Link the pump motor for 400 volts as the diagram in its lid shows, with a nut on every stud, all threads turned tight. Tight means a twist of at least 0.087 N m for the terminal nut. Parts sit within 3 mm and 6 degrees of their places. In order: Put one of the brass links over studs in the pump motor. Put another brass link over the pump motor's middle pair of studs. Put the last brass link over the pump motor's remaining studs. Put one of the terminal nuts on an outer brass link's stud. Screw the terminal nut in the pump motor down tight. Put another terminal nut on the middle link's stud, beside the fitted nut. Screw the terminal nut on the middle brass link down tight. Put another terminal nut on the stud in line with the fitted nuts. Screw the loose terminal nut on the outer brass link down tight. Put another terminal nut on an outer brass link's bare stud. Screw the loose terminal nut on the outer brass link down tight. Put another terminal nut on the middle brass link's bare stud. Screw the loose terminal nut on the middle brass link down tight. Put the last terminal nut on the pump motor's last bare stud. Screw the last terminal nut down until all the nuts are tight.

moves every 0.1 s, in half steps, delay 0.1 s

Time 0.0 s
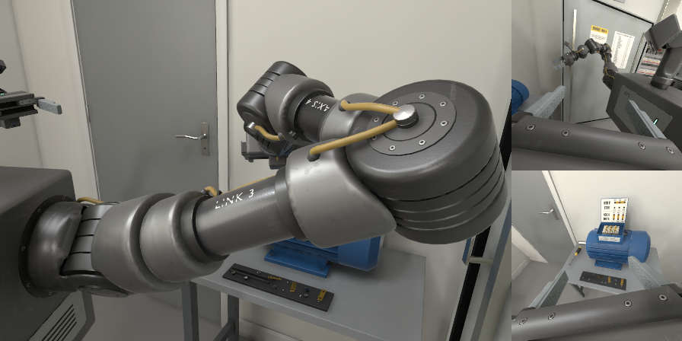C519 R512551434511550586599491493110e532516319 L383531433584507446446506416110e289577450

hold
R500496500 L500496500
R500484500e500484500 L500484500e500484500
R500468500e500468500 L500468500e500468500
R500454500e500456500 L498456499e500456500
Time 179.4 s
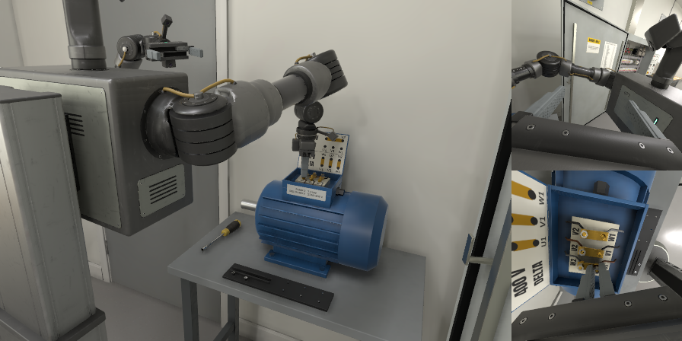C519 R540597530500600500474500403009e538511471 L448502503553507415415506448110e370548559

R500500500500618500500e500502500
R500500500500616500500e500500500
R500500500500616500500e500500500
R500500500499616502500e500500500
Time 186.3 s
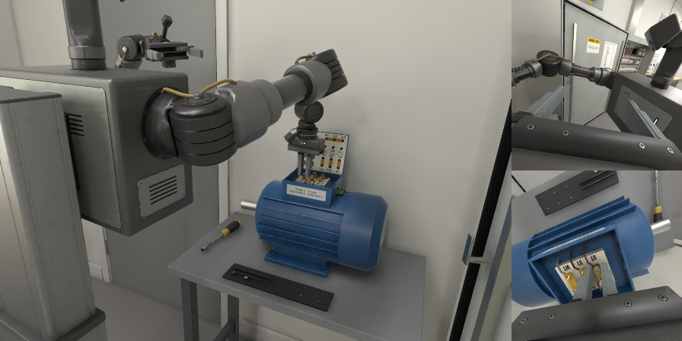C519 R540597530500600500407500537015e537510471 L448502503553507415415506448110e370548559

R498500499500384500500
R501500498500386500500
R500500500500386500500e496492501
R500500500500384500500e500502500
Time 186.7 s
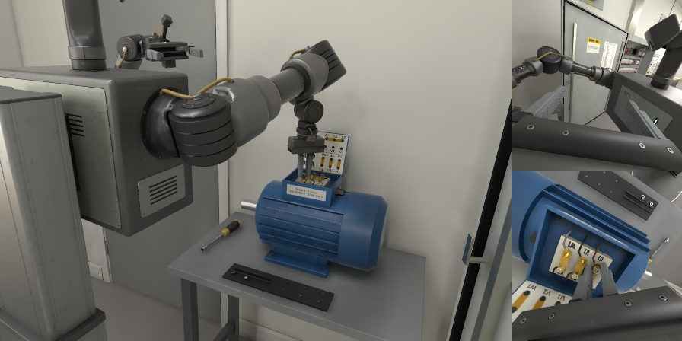C519 R540597530500600500415500447015e536507471 L448502503553507415415506448110e370548559

R500500500500384500500
R500500500500386500500e501498498
R500498500500386500500e502504499
R501500498500386500500e505506497
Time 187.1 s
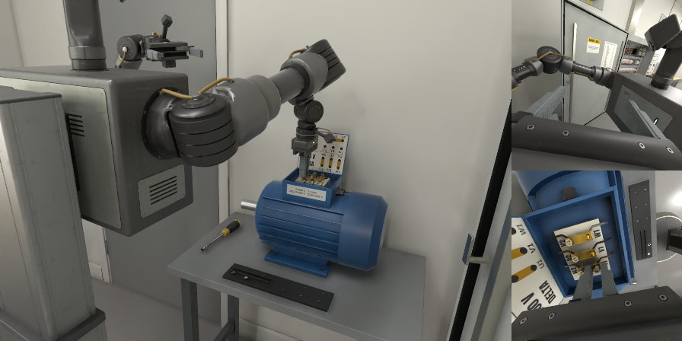C519 R540597530500600500472500404015e536507471 L448502503553507415415506448110e370548559

R500500500500384500500
R500500500500384500500e498498501
R500498500502384501500e502502501
R501500498502384501500e504504499
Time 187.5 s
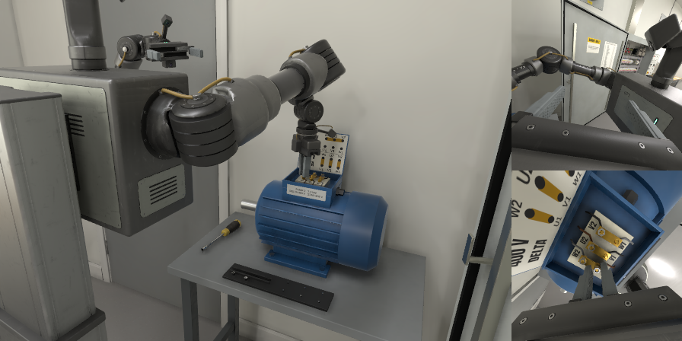C519 R540597530500600500553500415015e536507471 L447502503553507415415506448110e370548559

R500500500500384500500e501500498
R500500500500386500500e500502500
R500500500500384500500e500500500
R500500500500394500493e501498498
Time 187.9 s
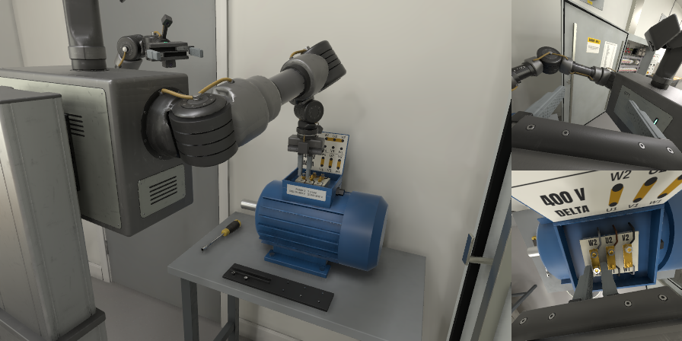C519 R541597530500600500599500484015e536507471 L448502503553507415415506448110e370548559

R498500499500430500500
R498498499500468500500
R500498500
hold
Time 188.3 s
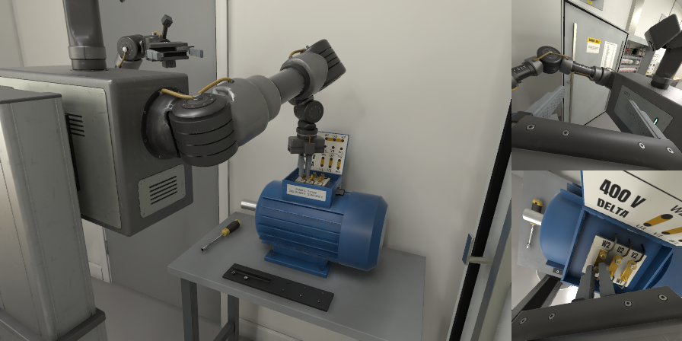C519 R540597530500600500599500516009e535506471 L448502503553507415415506448110e370548559

hold
R500498500500500500497
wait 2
R500498500500548500500
R500498500500594500500
R500498500502614501500
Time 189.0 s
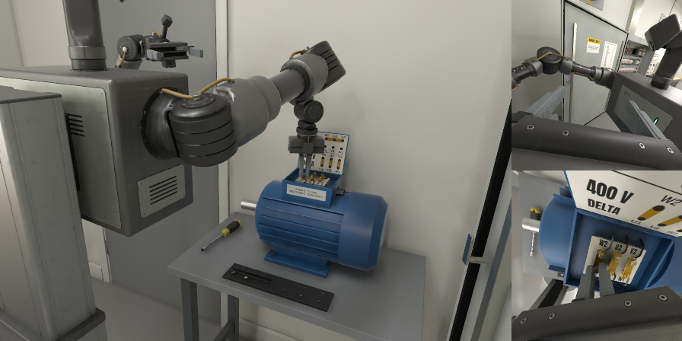C519 R540597530500600500596500474009e536509471 L448502503553507415415506448110e370548559

R500498500500616500500
R500498500500616500500e504512499
R500498500500616500500e500498500
R500498500500614500500e498494501
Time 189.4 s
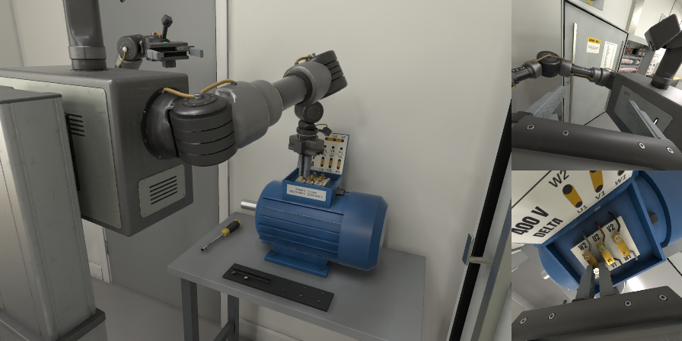C519 R540597530500600500544500410009e538511471 L448502503553507415415506448110e370548559

R500498500500616500500
R500498500500614500500e500500500
R500498500500616500500e498492499
R500498500500614500500e498494501
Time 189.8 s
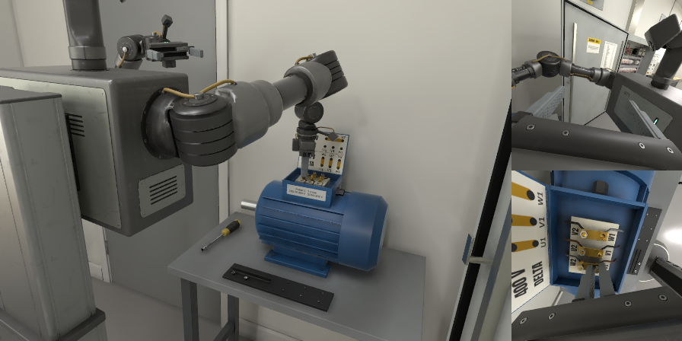C519 R540597530500600500464500407009e538511471 L448502503553507415415506448110e370548559

R500498500500616500500e500498500
R500498500500616500500e500500500
R500498500500616500500e499502502
R500498500500616500500e499502502
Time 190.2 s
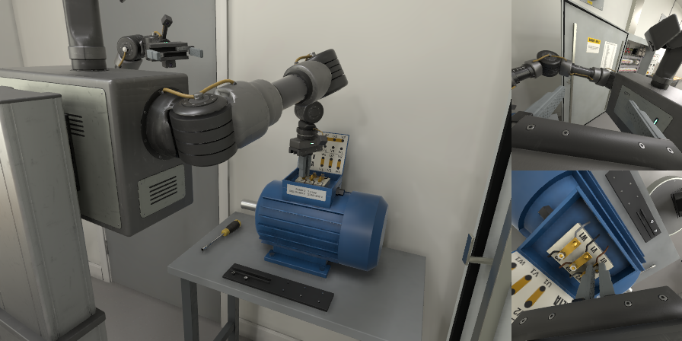C519 R540597530500600500407500464009e538511471 L448502503553507415415506448110e370548559

R500498500500616500500e498494501
R500498500500616500500
R500498500500616500500e500500500
R500498500500616500500
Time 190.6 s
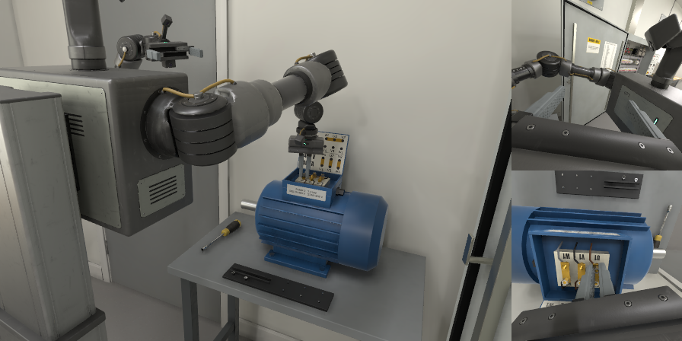C519 R540597530500600500407500536009e538512471 L448502503553507415415506448110e370548559

R500498500500608500506
R500498500500572500500
R500498500500522500500
R500498500500460500500
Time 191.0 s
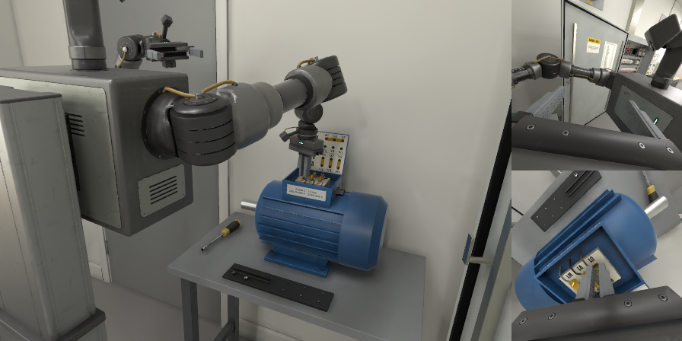C519 R541597530500600500437500578015e538514471 L448502503553507415415506448110e370548559

R498500499500412500500
R498500499500388500500e494474498
R498500499500386500500
R501498498500384500500
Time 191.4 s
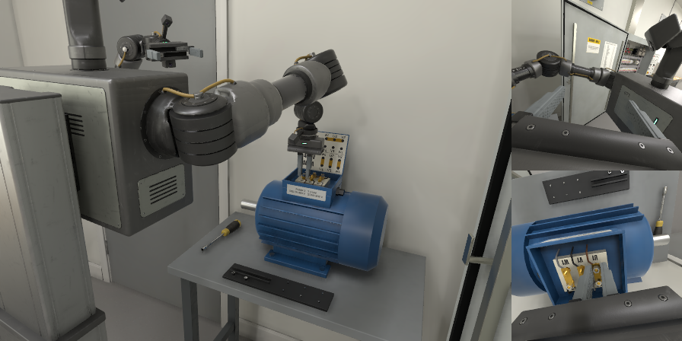C519 R540597530500600500401500517015e537510471 L448502503553507415415506448110e370548559

R501498498500386500500
R500500500500384500500
R500500500500384500500e498498501
R500500500500384500500
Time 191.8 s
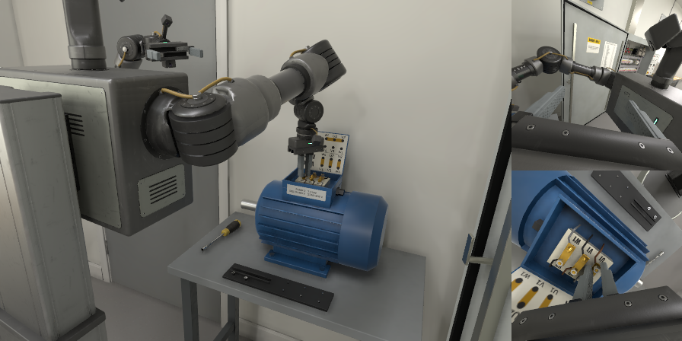C519 R540597530500600500421500438015e536507471 L448502503553507415415506448110e370548559

R500500500500384500500e500500500
R500498500500384500500e501498498
R501500498500386500500e502502499
R500500500500386500500e502504499
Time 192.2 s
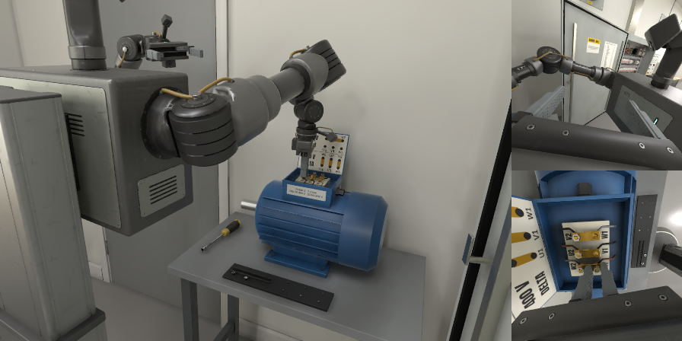C519 R540597530500600500494500400015e536507471 L448502503553507415415506448110e370548559

R500500500500386500500
R500500500500384500500e498498501
R498500499500384500500e503502497
R500500500500384500500e502504499
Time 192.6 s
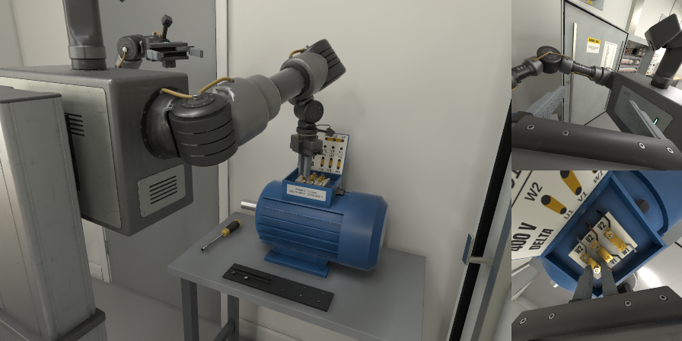C519 R540597530500600500570500428015e536507471 L447502503553507415415506448110e370548559

R500500500500384500500e498498501
R500500500500386500500e498498501
R500500500500392500493e502504499
R500498500500428500500
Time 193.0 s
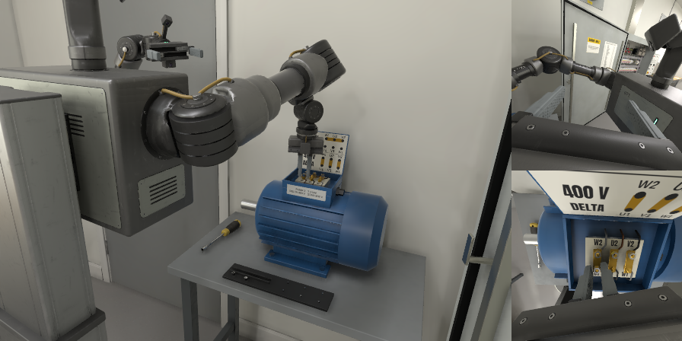C519 R540597530500600500600500509014e536507471 L447502503553507415415506448110e370548559

R500500500500470500500
R498500499500492500500
hold
R498500499500500500497
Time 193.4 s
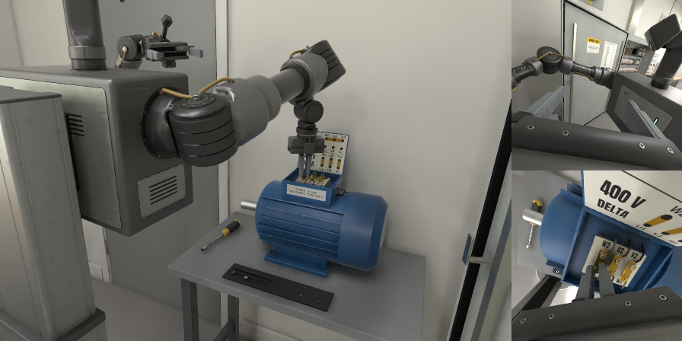C519 R540597530500600500599500516009e536507471 L448502503553507415415506448110e370548559

hold
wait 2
R500500500500546500500
R500500500500594500500
R500500500500614500500
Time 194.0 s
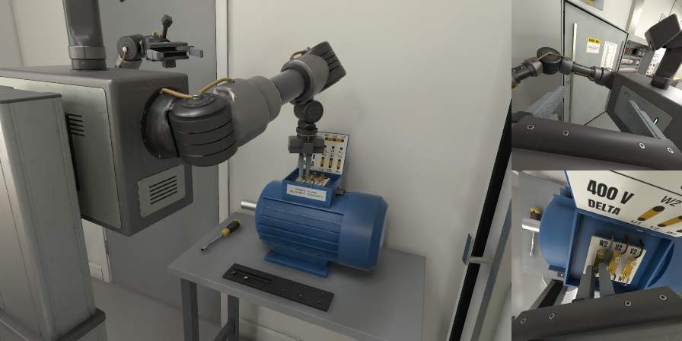C519 R540597530500600500596500473009e536509471 L448502503553507415415506448110e370548559

R498500499502616501500e509514496
R498500499502616501500
R498498499500616500500e502504499
R498498499499614502500e498496501
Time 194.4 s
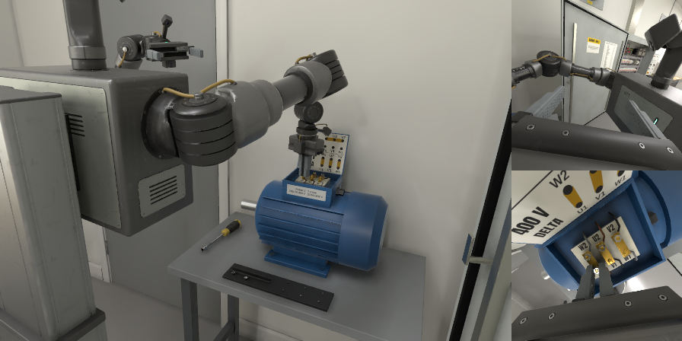C519 R540597530500600500553500416009e538512471 L448502503553507415415506448110e370548559

R498498499500614500500e498496501
R498498499500616500500e500500500
R498498499500616500500e500500500
R498498499499616502500e500502500
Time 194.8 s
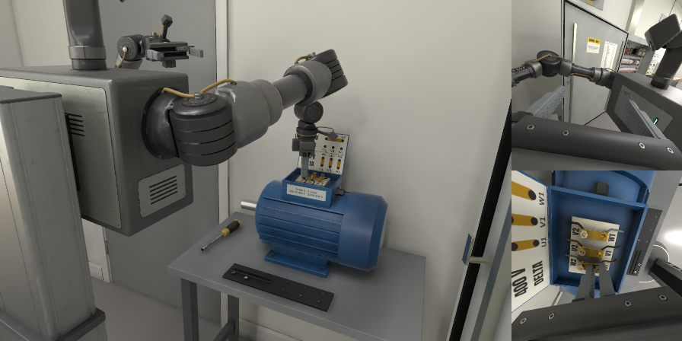C519 R540597530500600500474500404009e538511471 L448502503553507415415506448110e370548559

R498498499499616502500e500502500
R498498499500616500500e501496498
R498498499500616500500e497496503
R498498499500616500500e499502502
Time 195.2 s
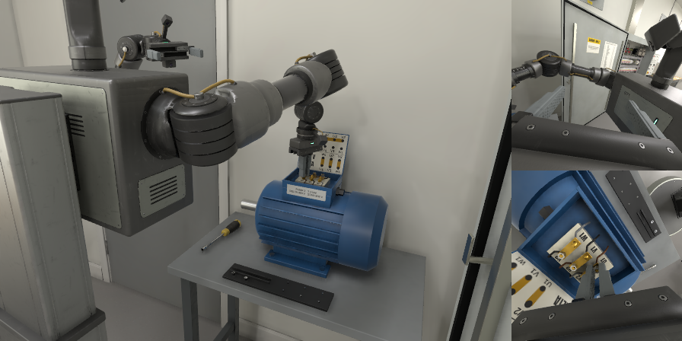C519 R540597530500600500406500465009e538511471 L448502503553507415415506448110e370548559

R498498499500614500500e500502500
R500498500500614500500e501498498
R500498500500614500500e500502500
R500498500500616500500
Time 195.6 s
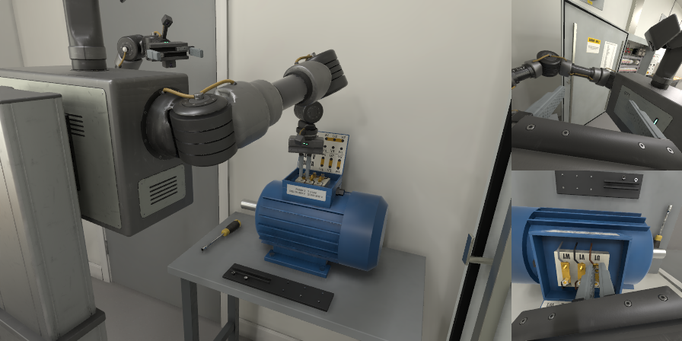C519 R540597530501600500411501546009e538511471 L448502503553507415415506448110e370548559

R500498500500610500506e502506499
R500498500499570502500
R500498500500522500500
R498500499500462500500
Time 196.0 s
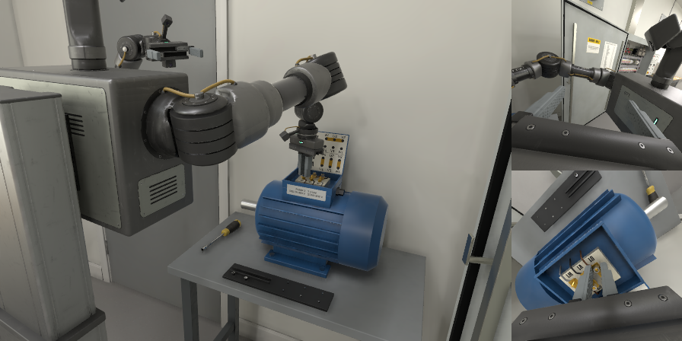C519 R540597530500600500437500577015e538513471 L448502503553507415415506448110e370548559

R500500500502416501500e497476497
R500500500500394500500
R501500498500390500500
R499500498500388500500
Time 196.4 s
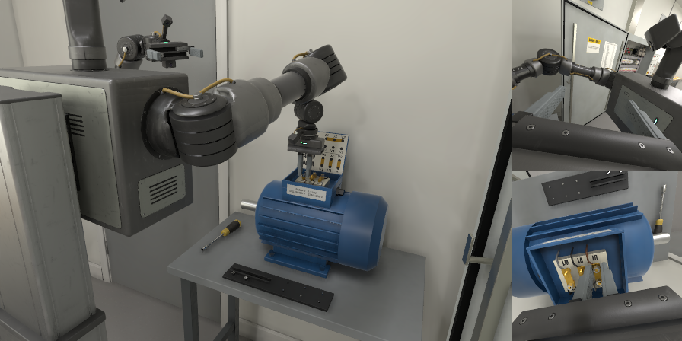C519 R540597530500600500402500520015e536508471 L448502503553507415415506448110e370548559

R500498500500388500500e498494499
R500500500500388500500
R500500500500388500500e500500500
R500500500500388500500
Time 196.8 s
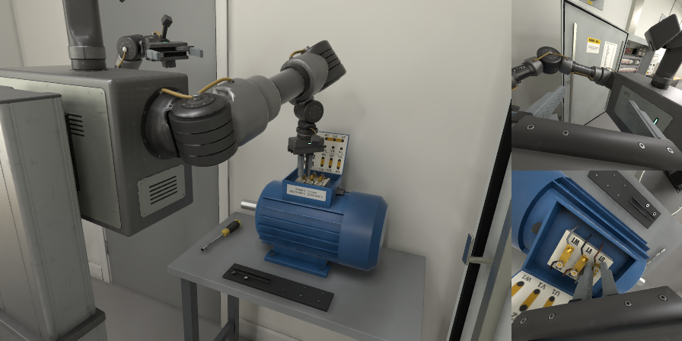C519 R540597530500600500418500443015e536507471 L448502503553507415415506448110e370548559

R500500500500390500500e503502497
R500500500500390500500e502504499
R501500498500388500500e502504499
R500500500500388500500e501500498
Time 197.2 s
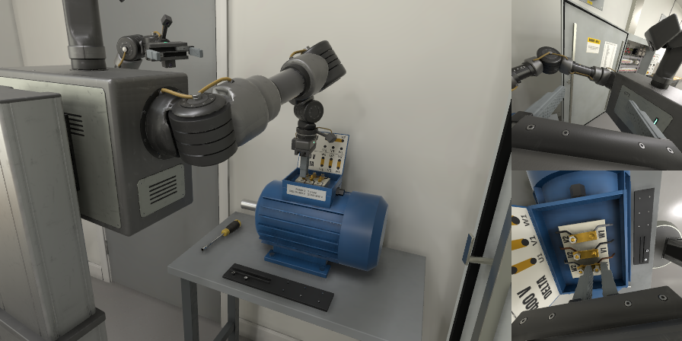C519 R540597530500600500494500400015e536507471 L448502503553507415415506448110e370548559

R500498500500390500500e501498498
R500498500500390500500e503500497
R498500499500388500500
R500500500500388500500e498498501
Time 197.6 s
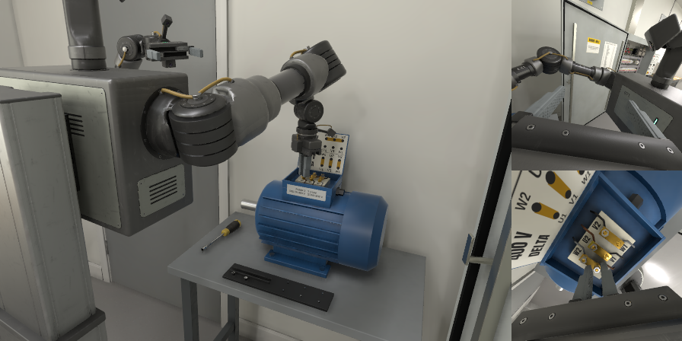C519 R540597530500600500560500420015e536507471 L448502503553507415415506448110e370548559

R500500500500388500500e502504499
R500500500500388500500e502504499
R500500500500388500500e501498498
R500498500500390500500e501498498
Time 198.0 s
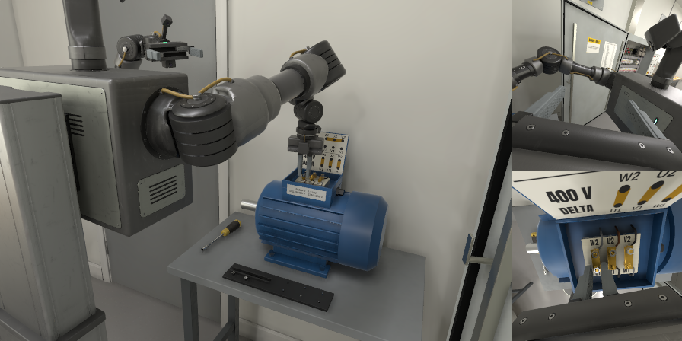C519 R540597530500600500599500488015e536507471 L448502503553507415415506448110e370548559

R500500500500388500500e502502499
R500500500500388500500e502504499
R500500500500390500500
R501500498500388500500e500498500
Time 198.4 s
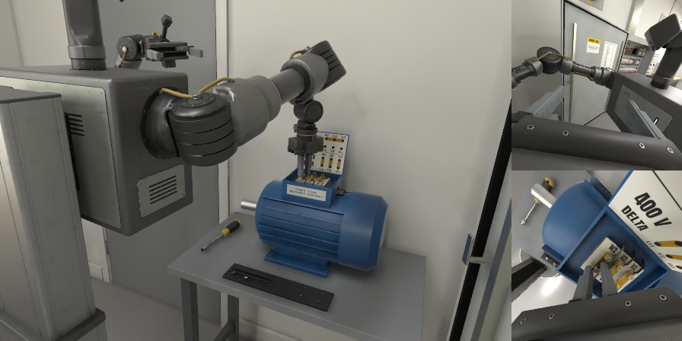C519 R540597530500600500577500563015e536507471 L448502503553507415415506448110e370548559

R498498499500396500485
R500500500499434502500e500502500
R500500500500472500500
R500500500500492500500
